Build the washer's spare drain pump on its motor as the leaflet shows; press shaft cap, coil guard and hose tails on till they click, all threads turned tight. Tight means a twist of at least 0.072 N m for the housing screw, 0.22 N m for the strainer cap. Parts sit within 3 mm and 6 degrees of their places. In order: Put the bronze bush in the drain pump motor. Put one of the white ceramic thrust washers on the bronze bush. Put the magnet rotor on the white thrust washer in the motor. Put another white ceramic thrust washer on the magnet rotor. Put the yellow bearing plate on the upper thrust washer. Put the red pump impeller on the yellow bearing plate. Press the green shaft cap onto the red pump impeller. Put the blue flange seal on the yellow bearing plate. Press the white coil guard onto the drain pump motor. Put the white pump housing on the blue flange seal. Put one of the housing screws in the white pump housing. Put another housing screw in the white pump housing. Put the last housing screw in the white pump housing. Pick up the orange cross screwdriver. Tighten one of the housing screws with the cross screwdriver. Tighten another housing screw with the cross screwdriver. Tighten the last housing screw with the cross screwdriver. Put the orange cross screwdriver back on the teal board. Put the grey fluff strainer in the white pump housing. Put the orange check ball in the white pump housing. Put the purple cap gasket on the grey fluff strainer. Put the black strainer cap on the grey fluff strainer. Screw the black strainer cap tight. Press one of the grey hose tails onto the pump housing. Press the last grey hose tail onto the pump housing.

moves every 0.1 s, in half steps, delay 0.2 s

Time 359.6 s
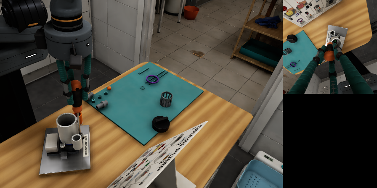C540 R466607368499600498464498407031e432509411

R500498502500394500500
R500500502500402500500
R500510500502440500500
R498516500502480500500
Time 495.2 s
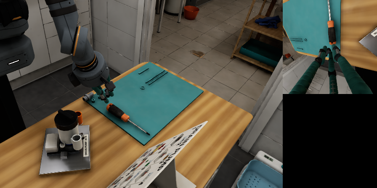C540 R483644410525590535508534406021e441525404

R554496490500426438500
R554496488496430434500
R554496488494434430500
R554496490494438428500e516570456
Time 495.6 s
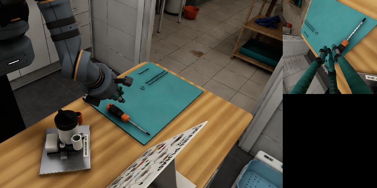C540 R495642408535577553570516431021e445535392

R554498490492442424500
R554500490488446422500
R554500488486450418500
R554502490486454416500
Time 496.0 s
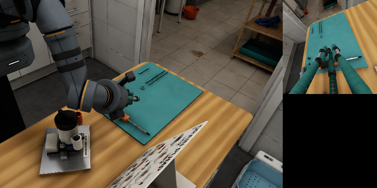C540 R507641405543559568590467471021e450549382

R552508488487462414500
R550514490485466412500
R538518492486474420500
R526524496488482434500
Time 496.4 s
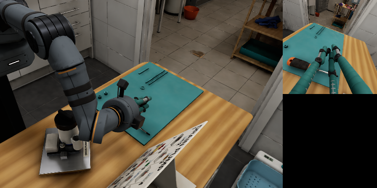C540 R518642403549537579556417505021e456567374

R514524498490492454500
R504520500494498474500
R500512500498498488500
R500508502
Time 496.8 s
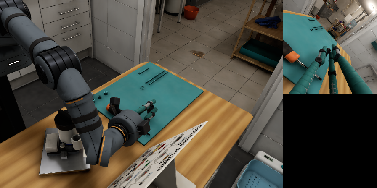C540 R523646402551522583514402517021e458586369

hold
hold
hold
hold
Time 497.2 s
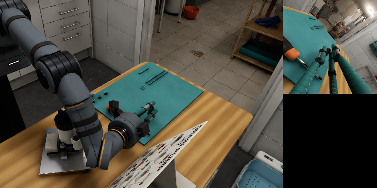C540 R523648402551520583511402517021e459589369

hold
R500502500
R500506500
R500508500
R500510500
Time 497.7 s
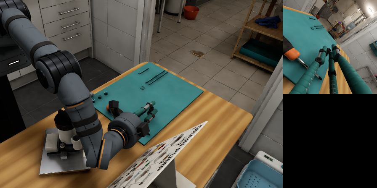C540 R523648402551520583511402517021e459589369

R500510500
R500510500
R500510500
R500510500
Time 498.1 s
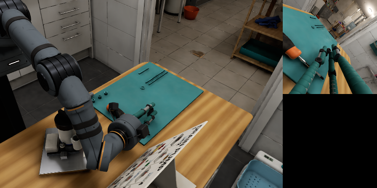C540 R523650402551520584511402517021e459591368

R500510500
R500510500
R500508500
R500500500
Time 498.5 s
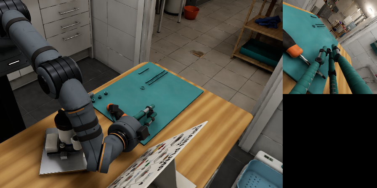C540 R523652402551520584511402517021e459593368

hold
hold
hold
hold
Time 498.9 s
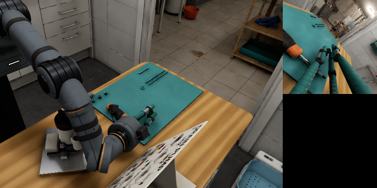C540 R523652402551520583511402517021e459593368

hold
R500500500500500500514
hold
hold
hold
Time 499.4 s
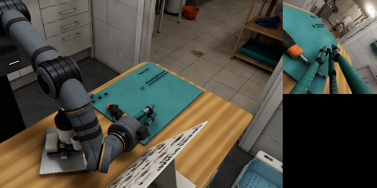C540 R523652402551520583511402517023e459593368

hold
hold
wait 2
R494486490
R488470482498500500494
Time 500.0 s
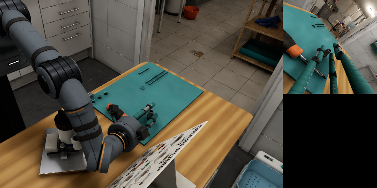C540 R523652402551520583511402517035e459593368

R486464478
R488468480496500502500
R494478488482498506500
R498488498464496512500
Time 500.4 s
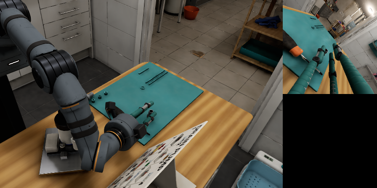C540 R521646398552522583511402518029e457587367

R502496510442492520500
R506498516428488526500
R510498518420484532500
R510500516418482534500e519412628
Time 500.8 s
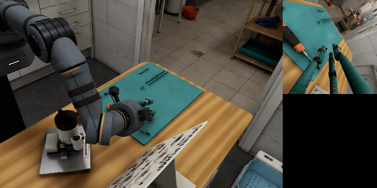C540 R520644398544553572520416550029e456569374

R510500514420482534500e529442624
R512500514424482534500e537470616
R510504510438482530500
R508508504452486526500
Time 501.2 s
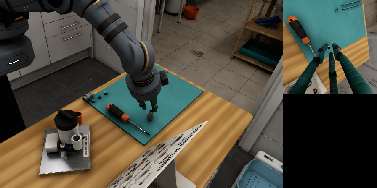C540 R522644402518593532526464590029e461550400

R504512498468492516500
R500512500484496508500
R498508500494498504500
hold
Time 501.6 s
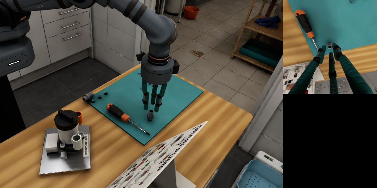C540 R523646402501600502521498598029e468551414

R500502500
hold
hold
hold
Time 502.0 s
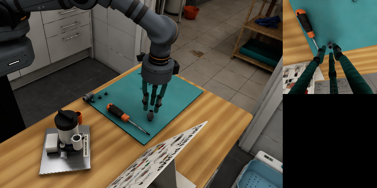C540 R523646402500600500520500598029e469552415

hold
R502514500
R504526500
R504532500
R502532500
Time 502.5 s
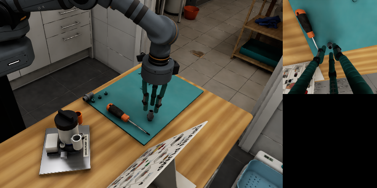C540 R523647402500600500520500598029e470553415

R498524500
R500514500
R500506500
R500502500
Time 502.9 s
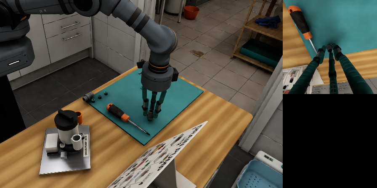C540 R524654402500600500520500598029e471557415

hold
R500500500500500500484
R500500500
hold
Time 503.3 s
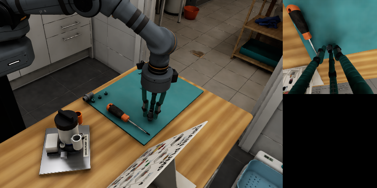C540 R524655402500600500520500598029e471557415

hold
hold
hold
R500500500500500500495
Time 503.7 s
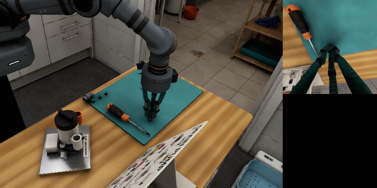C540 R524655402500600500520500598017e471557415

hold
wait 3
R500480500
R498460500
R484444494500502500500
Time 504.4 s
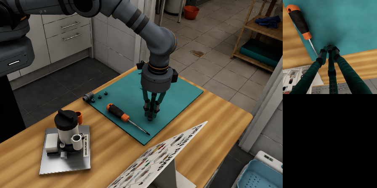C540 R524655402500600500520500598017e471557415

R466436488500504500500
R440432478500506502500
R418432470500508502500
R404434465500508502500e424428500
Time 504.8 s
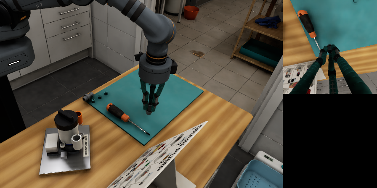C540 R520643401501600500522499598017e466548415

R398436463500508504500e422434500
R396440461498508504500e424440500
R396446461500508504500
R394448461500508504500
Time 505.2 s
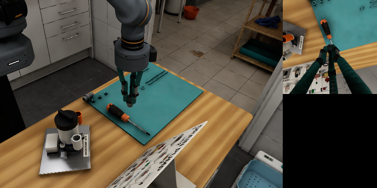C540 R501629394502600500528499596017e449531415

R396450461500508504500
R404460463500506506500
R414472467500506506500
R434492476
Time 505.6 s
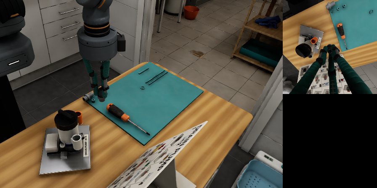C540 R478617386502600500533499594017e431519416

R456512484500504502500
R478536490
R494550496
R500544500
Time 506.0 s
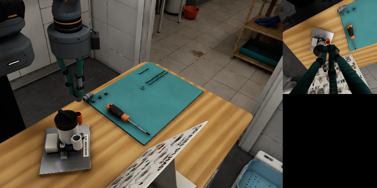C540 R463615381501600500537500593017e423515415

R500532500
R498518500
R500506500
hold
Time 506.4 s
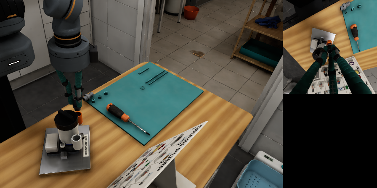C540 R462624380500600500537500593017e426518413

R500500500
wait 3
R500502500
R500506498
R500510496
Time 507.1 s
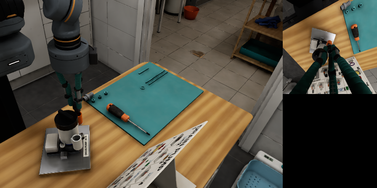C540 R462625380500600500537500593017e426518413

R498510496
R498510498e496508498
R498510498500500498500
R500510500
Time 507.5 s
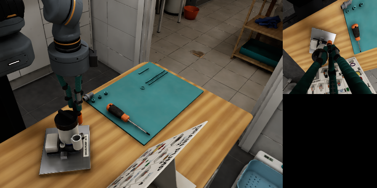C540 R462627380500600500537500593017e426518412

R500510500
R500510500
R500508500
R500504500
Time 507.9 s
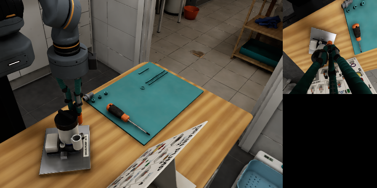C540 R462629379501600500537500593017e426520411

R500502500
hold
hold
hold
